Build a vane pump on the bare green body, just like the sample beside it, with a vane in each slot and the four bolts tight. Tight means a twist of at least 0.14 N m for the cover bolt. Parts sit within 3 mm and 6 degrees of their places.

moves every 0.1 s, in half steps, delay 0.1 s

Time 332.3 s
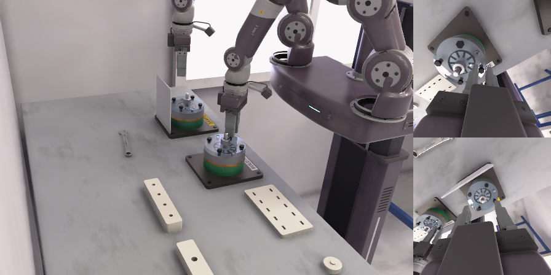C528 R486619587500600500492500600056e530509580 L528645531501600500528500596020e560528514

L504498497502390500500
L502498500502390500500
L502498500500392500500
L502498500500392500500
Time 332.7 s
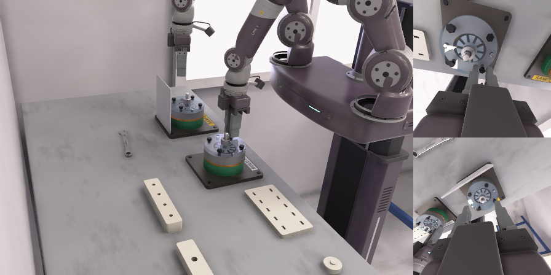C528 R486619587500600500492500600056e530509580 L528645531501600501448500585020e560528514

L502498500500390500500
L502498500500392500500
L504498499500396500500
L504498499500412500500
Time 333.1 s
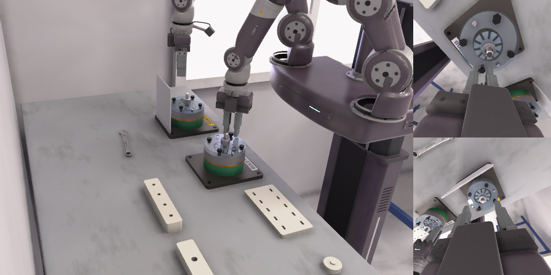C528 R486619588500600500492500600056e530509580 L528645531501600500402501521020e560528514

L502498498500438500500
L502500498500466500500
hold
L502498500
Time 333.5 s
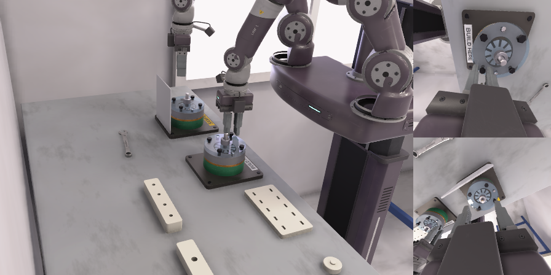C528 R486619587500600500492500600056e530509580 L528645531501600500404501472020e560528514

hold
L502498500500500502480
hold
hold
